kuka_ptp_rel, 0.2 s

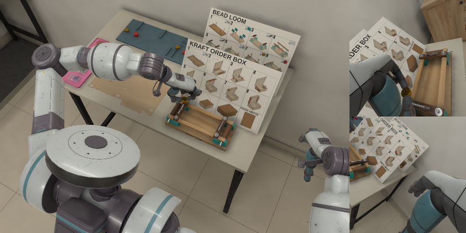R joints 108 101 -47 114 106 -74 -3, 556 -536 1042, -1 1 -100, 94 35 0, 119, tips 21 -14 152, 30 130 154, 6 130 155. L joints 132 42 -81 122 80 -67 31, 647 -20 941, 0 1 -100, -62 78 0, 8, tips 24 -37 133, 26 -77 135, 9 -55 79. Torso joints 251. Base. Camera -41 -398 2068, 45 28 -85, 47 -88 -5

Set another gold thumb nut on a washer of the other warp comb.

L: PTP_REL {A1 0.30, A2 -6.84, A3 -0.70, A4 -3.21, A5 -2.07, A6 -0.31, A7 3.30}
L: GRIP(0.0)
